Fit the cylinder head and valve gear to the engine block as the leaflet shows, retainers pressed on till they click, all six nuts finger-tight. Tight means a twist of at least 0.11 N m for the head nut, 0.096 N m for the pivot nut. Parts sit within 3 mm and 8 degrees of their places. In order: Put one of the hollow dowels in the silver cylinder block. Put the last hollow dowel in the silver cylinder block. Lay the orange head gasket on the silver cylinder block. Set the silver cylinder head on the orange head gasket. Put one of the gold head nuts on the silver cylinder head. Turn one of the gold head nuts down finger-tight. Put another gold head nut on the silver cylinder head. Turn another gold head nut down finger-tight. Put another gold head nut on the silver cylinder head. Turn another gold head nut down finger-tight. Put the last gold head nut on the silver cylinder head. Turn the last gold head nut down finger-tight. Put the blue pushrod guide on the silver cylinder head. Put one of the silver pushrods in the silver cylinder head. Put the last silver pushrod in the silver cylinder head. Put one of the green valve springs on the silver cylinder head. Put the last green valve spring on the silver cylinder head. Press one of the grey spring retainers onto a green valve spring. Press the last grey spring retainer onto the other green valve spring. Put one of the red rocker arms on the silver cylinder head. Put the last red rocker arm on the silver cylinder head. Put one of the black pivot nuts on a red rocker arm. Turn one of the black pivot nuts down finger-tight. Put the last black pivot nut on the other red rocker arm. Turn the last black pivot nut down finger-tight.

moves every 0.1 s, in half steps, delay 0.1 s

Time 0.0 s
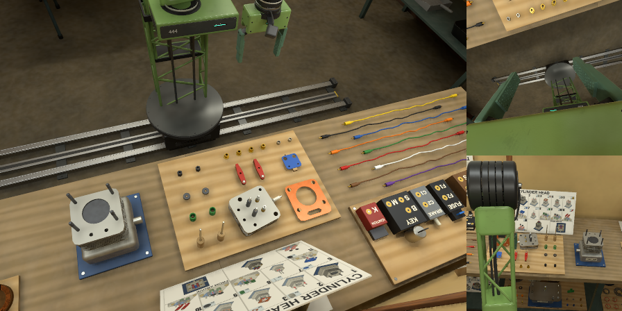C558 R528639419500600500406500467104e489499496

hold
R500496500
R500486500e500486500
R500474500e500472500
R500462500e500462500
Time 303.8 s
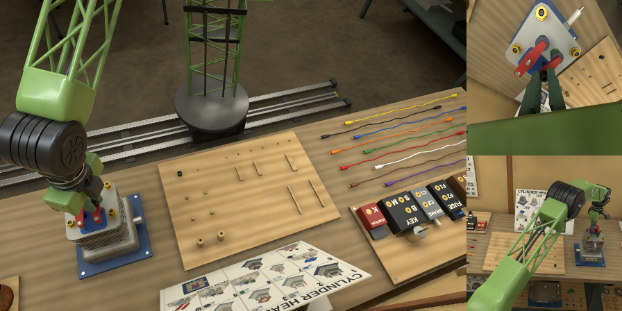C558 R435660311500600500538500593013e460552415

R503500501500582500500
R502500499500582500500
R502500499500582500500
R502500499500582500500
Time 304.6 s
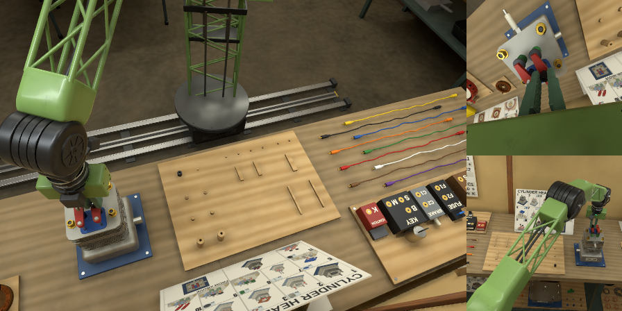C558 R436661311500600500600500499013e460552414

hold
hold
R502500499500500500514
R502500499500500500506
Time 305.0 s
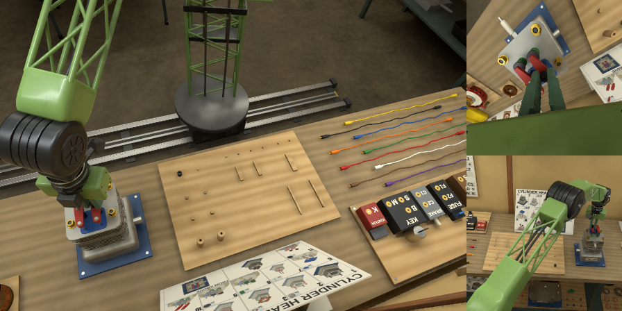C558 R436661311500600500600500495013e460552414

hold
hold
R498500501500494500500
R500500500500464500500
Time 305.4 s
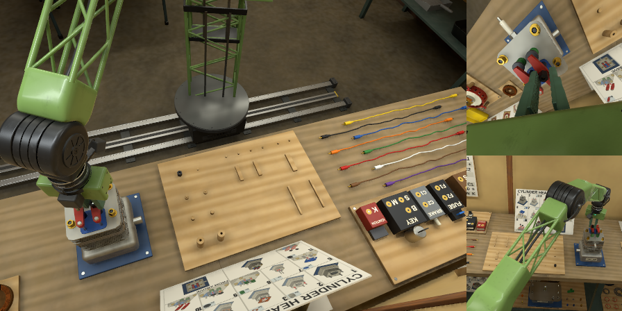C558 R436661311500600500600500496019e461552414

R500500500500434500500
R500500500500420500500
R500500500500418500500
R500500500500418500500
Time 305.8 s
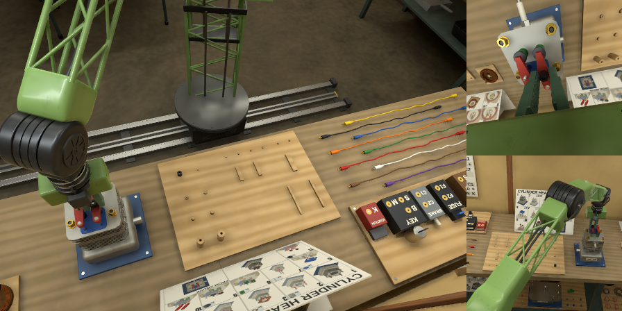C558 R436661311500600500590500543019e461552414

R500500500500418500500
R500500500500418500500
R500500500500418500500
R500500500500418500500
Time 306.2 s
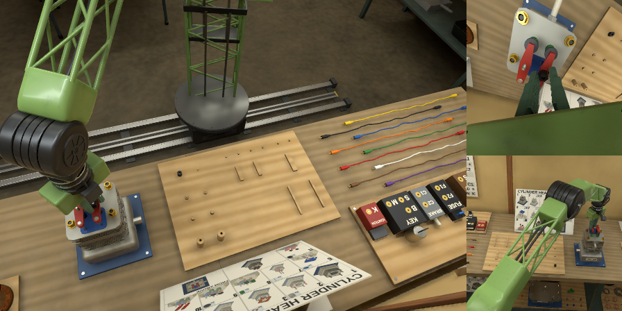C558 R436661311500600500548500588019e461551415

R500500500500420500500
R500500500500420500500
R500500500502418499500
R500500500502418499500
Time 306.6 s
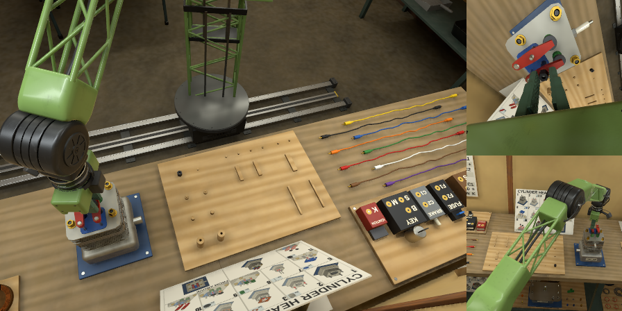C558 R436661311500600500488500599019e461551415

R500502500500418500500
R500500500500418500500
R500500500500418500500
R500500500500418500500
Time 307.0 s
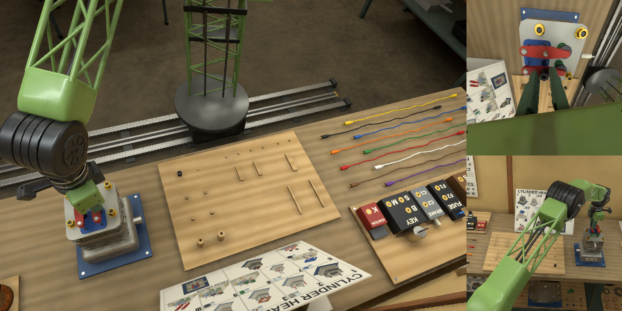C558 R436661311500600500432500573019e461552414

R500500500500418500500
R500500500500418500500
R500500500500418500500
R500500500500418500500
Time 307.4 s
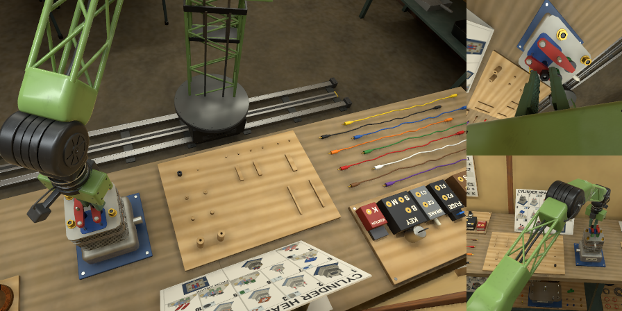C558 R436661311500600500402500520019e461551415

R500500500502420499500
R500500500502420499500
R500500500500418500500
R500498500500418500500
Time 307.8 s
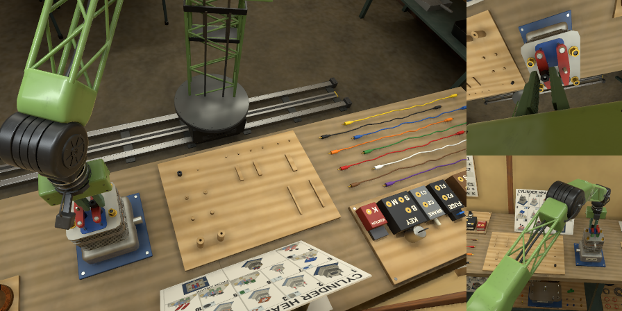C558 R436661311500600500409500459019e461552414

R500500500500418500500
R500502500500418500500
R498500501500418500500
R499500498500418500500
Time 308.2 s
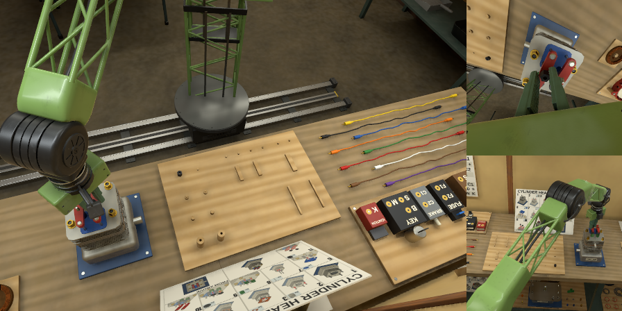C558 R436661311500600500450500413019e461552414

R500500500500418500500
R501500502500418500500
R500500500500418500500
R499500498500418500500
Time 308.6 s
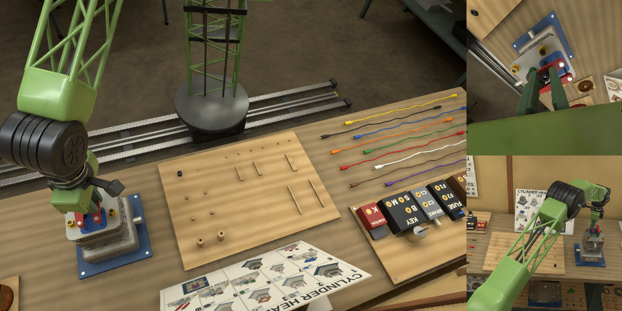C558 R436661311500600500518500402019e461552414

R500500500500434500500
R500498500500468500500
R500500500500492500500
hold
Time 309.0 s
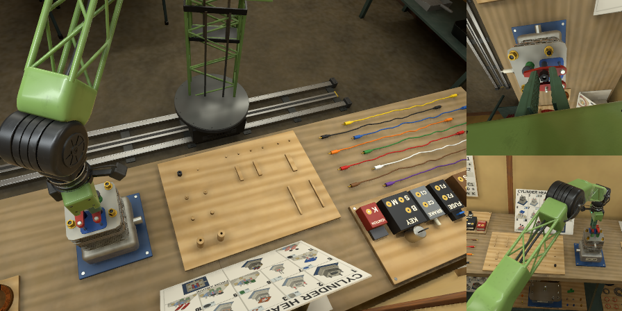C558 R436661311500600500546500411019e461552414

hold
R500500500500500500481
hold
hold
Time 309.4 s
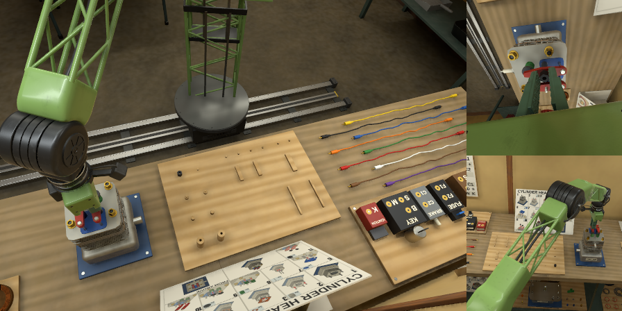C558 R436661311500600500547500411014e461552414

hold
hold
hold
R500500500500516500500
R500500500500548500500
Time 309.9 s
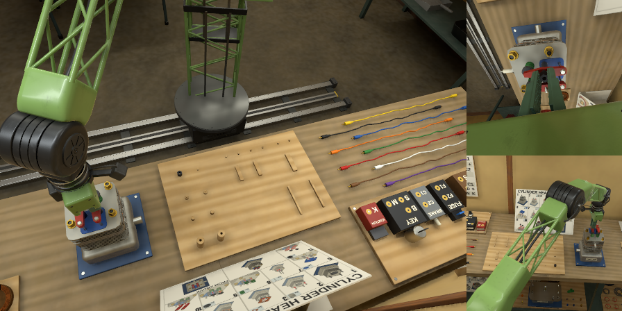C558 R436661311500600500545500411013e461552414

R500500500500574500500
R500500500500582500500
R500500500500582500500
R500500500500582500500
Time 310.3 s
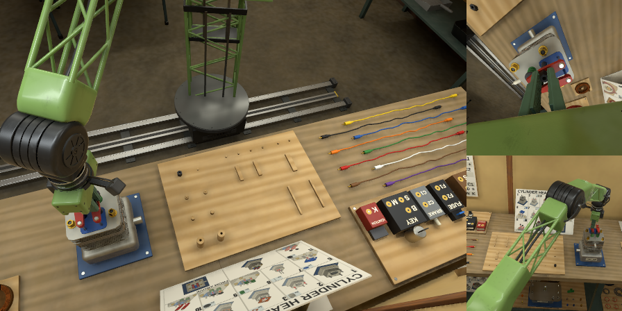C558 R436661311500600500500500400013e461552414

R500500500500582500500
R501500502500580500500
R501500502500580500500
R501500502500582500500
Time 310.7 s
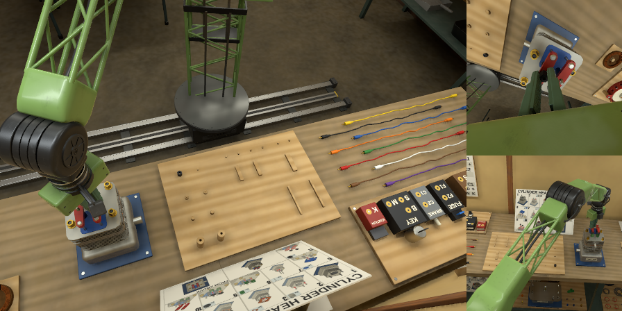C558 R436661311500600500436500423013e461552414

R501500502500582500500
R501500502500582500500
R501500502500582500500
R501500502500582500500
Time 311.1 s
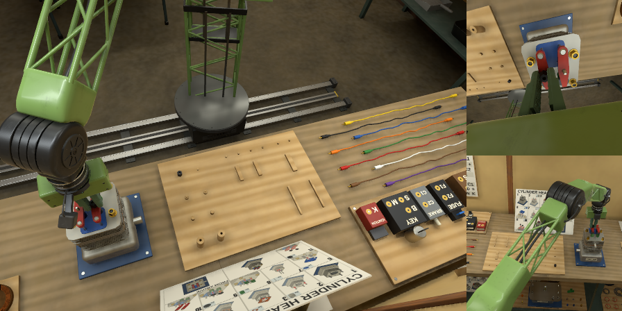C558 R436661311500600500406500467013e460552414

R501500502500582500500
R501500502500582500500
R501500502500582500500
R501500502500582500500
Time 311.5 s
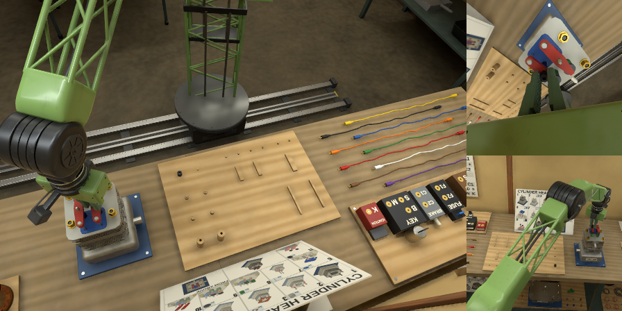C558 R436661311500600500407500536013e460552414

R501500502500582500500
R503500501500582500500
R503500501500582500500
R503500501500582500500
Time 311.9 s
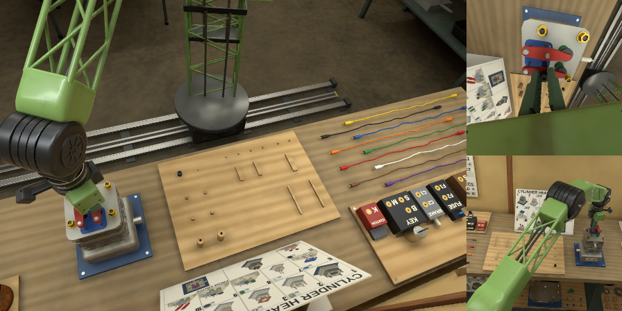C558 R435661311500600500446500584013e460552414

R503500501500582500500
R503500501500582500500
R503500501500582500500
R503500501500580500500
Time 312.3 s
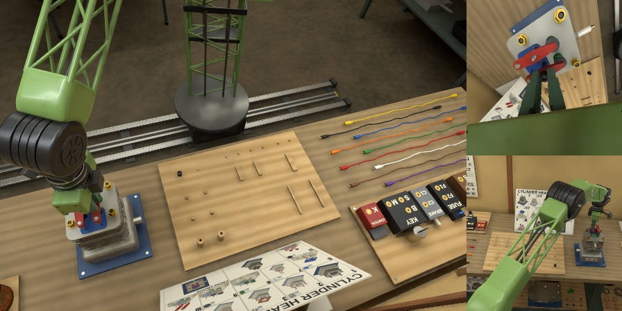C558 R435661311500600500497500600013e460552415

R503500501500580500500
R503500501500582500500
R503500501500582500500
R502500499500582500500
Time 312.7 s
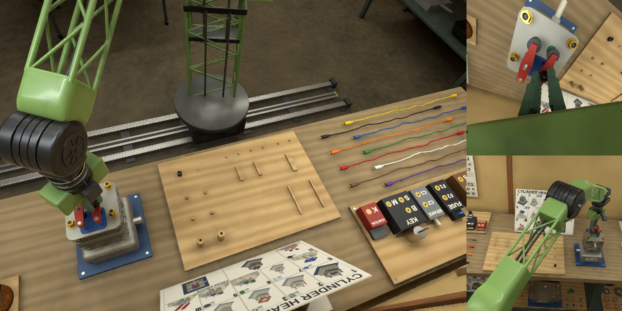C558 R435661311500600500556500583013e460551415

R502500499500582500500
R502500499500582500500
R502500499500582500500
R502500499500580500500
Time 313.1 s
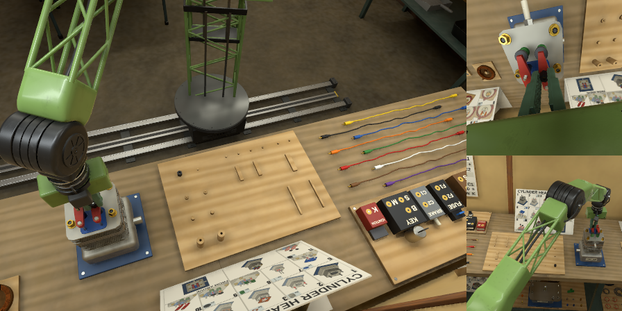C558 R436661311500600500594500535013e461552414

R502500499499554498500
hold
R502500499500504500500
hold
